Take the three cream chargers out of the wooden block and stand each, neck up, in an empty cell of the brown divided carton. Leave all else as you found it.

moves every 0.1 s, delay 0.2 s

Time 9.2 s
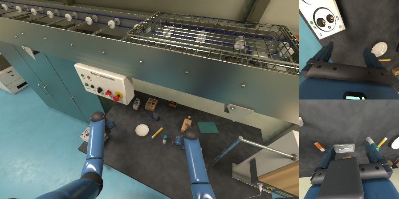C546 R553715344497599516402494521094e556656254 L432706363502599515580489559094e443650276

hold
R500502495499500500500
R500506486498500500500
R500511473495500501500
R500515460493500501500
R500515461493501500500
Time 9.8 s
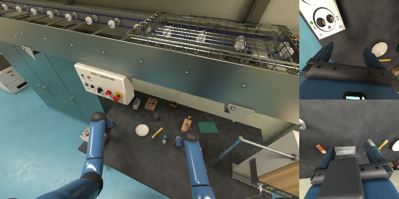C547 R553718337497599512403494522094e556656250 L432706363502599515580489559094e443650275

R500511470494501500500
R500505483
hold
R500501500
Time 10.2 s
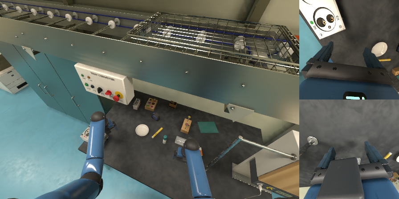C546 R553723324497600504403496523094e556656242 L432706364502599515580489559094e443650276

hold
hold
B502501504
B507504515
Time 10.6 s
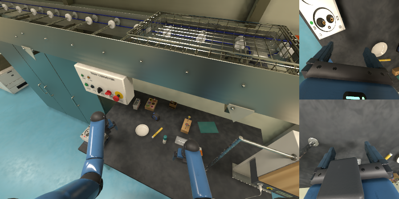C546 R553723324497600504403496523094e556656242 L432706363502599515580489559094e443650276

B514508529
B520512542
B525515553
B529518562
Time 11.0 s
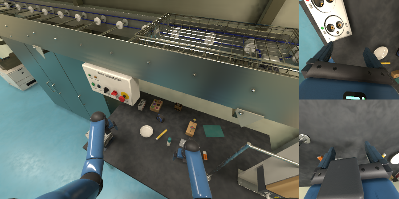C546 R553723325496600504403495523094e555656243 L431705364502599515580490559094e442650277

B531520568
B532520571
B531520570
B530519567
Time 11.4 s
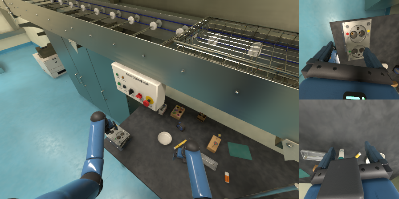C547 R553723324497600504403496523094e556656242 L432706363502599515580489559094e443650275

L500499499 B527517560
B523514550
B518511539
B512507526
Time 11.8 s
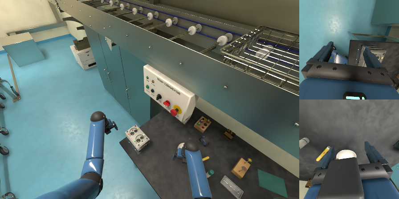C547 R554723324497600504403496523094e556656241 L432706363502599515580489559094e443650275

B505503511
hold
hold
hold
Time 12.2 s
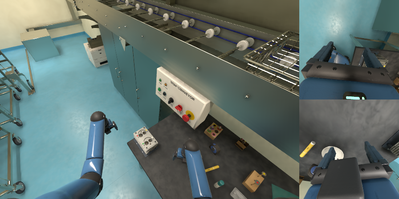C547 R554723324497600504403496523094e556656242 L432706363502599515580489559094e443650275

hold
hold
hold
hold
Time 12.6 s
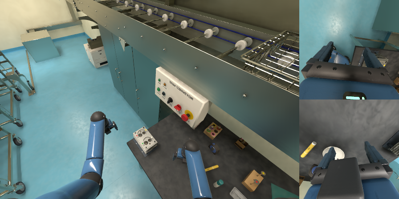C546 R553723324497600504403496523094e556656242 L432706363502599515580489559094e443650275

hold
hold
R500499500 L500501500
Re500504500 L500504500e500504500
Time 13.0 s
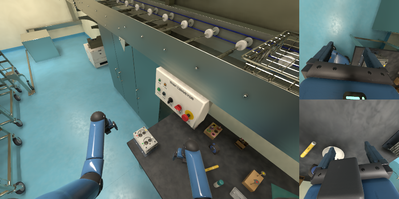C546 R553723324497600504403496523094e556656242 L432706363502599515580489559094e443650276

Re500508499 L500507500e500508500
Re500511499 L500510500e500511500
Re500513499 L500512500e500513500
Re500516500 L500515500e500516500
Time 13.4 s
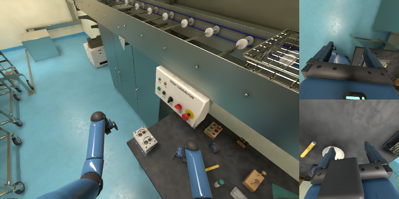C546 R553720324497600504403496523094e556656242 L432706363502599515580489559094e443650275

R500499500e500518500 L500516500e500518500
Re500519501 L500518500e500519500
Re500520501 L500519500e500520500
Re500520502 L500520500e500520500
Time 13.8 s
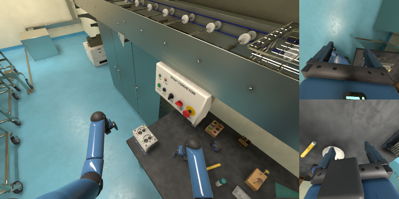C546 R553712324497600504403496523094e556656242 L432706363502599515580489559094e443650276

Re500520502 L500520500e500520500
Re500520503 L500520500e500520500
Re500520504 L500519500e500520500
R500500500e500519504 L500517500e500519500
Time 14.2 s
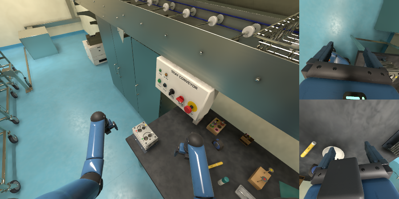C546 R553703324497600504403496523094e556656243 L432706363502599515580489559094e443650276

Re500517504 L500516500e500517500
Re500514504 L500514500e500514500
R500500500e500512503 L500511499e500512500
Re500509502 L500508499e500509500
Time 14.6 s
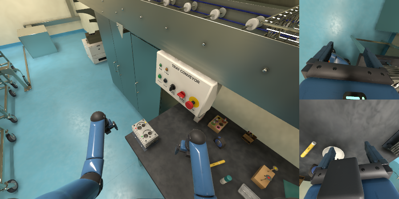C546 R553695324497600504403496523094e556656244 L432706363502599515580489559094e443650276

L500506500e500506500
hold
hold
hold
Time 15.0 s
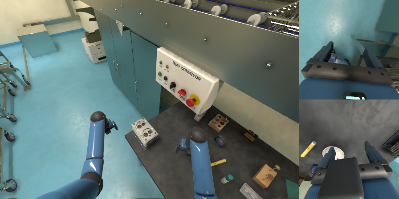C546 R553693324497600504403496523094e556656245 L432705363502599515580489559094e443650276

hold
R503501502500505500493
R507501505501512500487
R511500510502520499500
R515499513503526499480
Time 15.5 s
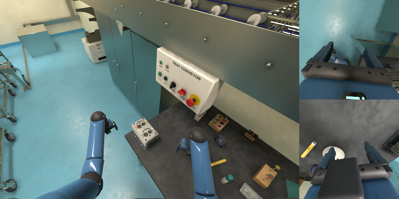C546 R554693325497600504404496528094e556656246 L432705363502599515580489559094e443650276

R518499515503530499500
R521500517504532500493
R522500519505533500500
R523498520505533500493
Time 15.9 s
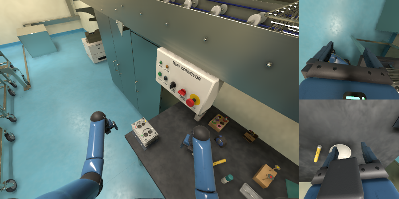C546 R561693331501600509424495564068e556656249 L432705363502599515580489559094e443650276

R524498520505533501500
R525498521506533502494
R526498521506533502500
R527498522506533503493
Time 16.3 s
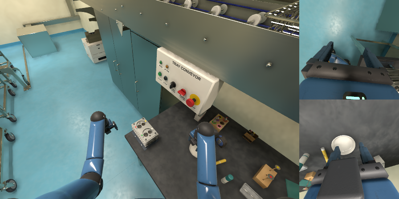C546 R572692340505599515465487593055e558655255 L432706363502599515580489559094e443650276

R528498523507533503500
R529498523507533503493
R530497524508532504500
R531497524508532504494
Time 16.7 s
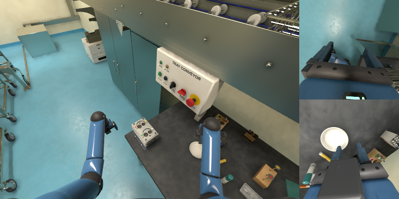C546 R584692350510597521516478596042e560654264 L432706363502599515580489559094e443650276

R531497524508532505500
R532497525509532506493
R533497525509532506500
R534497525510532506497
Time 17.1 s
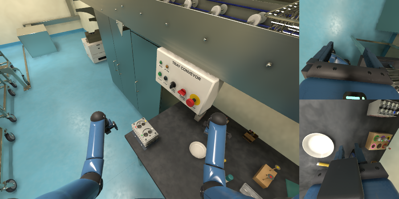C546 R598691361514595526561471573029e565651273 L432706363502599515580489559094e443650276

R534497525510531506500
R534498525510531507500
R535498525511531508500
R535499525511531508500
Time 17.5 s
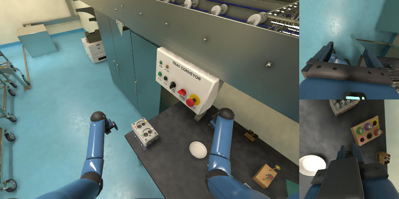C546 R613690373519593532591471531025e572646282 L432706363502599515580489559094e443650276

R536499525512531508500
R535500525512530509500
R534503523512528509500
R531504521511526508500
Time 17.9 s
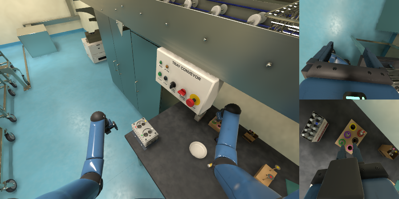C546 R629690384524590537596482480025e580639292 L432706363502599515580489559094e443650276

R523504516508519506500
R515504511505511504500
R507503505503505502500
R502501501
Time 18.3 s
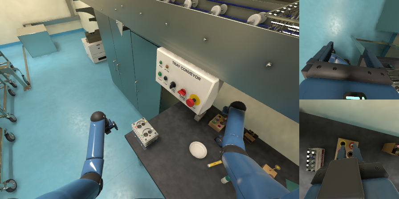C546 R641692392527587541585498448025e587631300 L432706363502599515580489559094e443650276

hold
hold
hold
R501502498
R503504497500501500500
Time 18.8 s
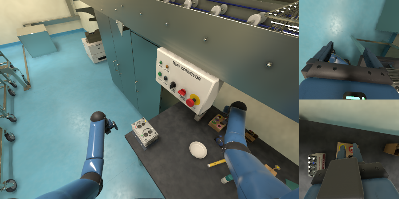C546 R642692393527587542584500446025e587630300 L432706363502599515580489559094e443650276

R503506497
R502507498
R501507499
R501506500
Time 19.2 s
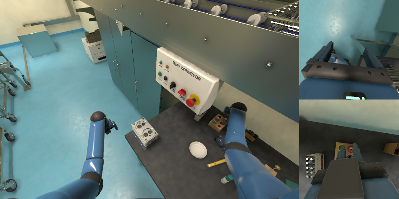C546 R643695392528587542583500445025e588630300 L432706363502599515580489559094e443650276

hold
hold
R499500499500500500475
hold
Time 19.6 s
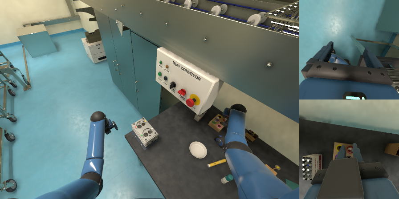C546 R644697392528587542583500445025e588630300 L432706363502599515580489559094e443650276

R500500500
hold
hold
hold
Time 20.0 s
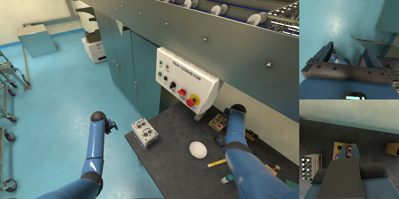C546 R643697392528587542583500445008e588630300 L432706363502599515580489559094e443650276

R500499500
R500494500
R500487500
R499479500
R501473498
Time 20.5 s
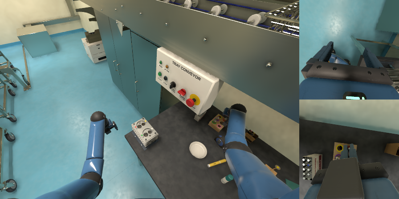C546 R643695392528587542583500445007e588630299 L432706363502599515580489559094e443650276

R508471492500499500500
R516472485500498500500
R524478478500497501500
R531485471500496500500
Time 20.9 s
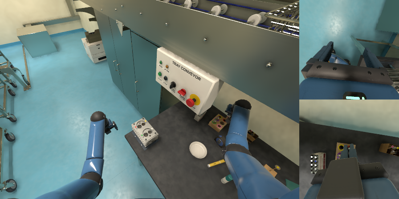C546 R646683390527587542584500446007e589632296 L432706363502599515580489559094e443650276

R535491468500495500500
R535495467500495500500
R535498467500495500500
R535501467499495500500
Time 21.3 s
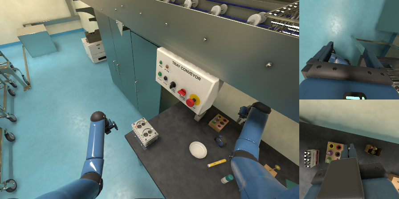C546 R660677377524587544587500451007e595634290 L432706363502599515580489559094e443650276

R534503469499496500500
R531506471500497500500
R523506478500498499500
R514505487500499499500
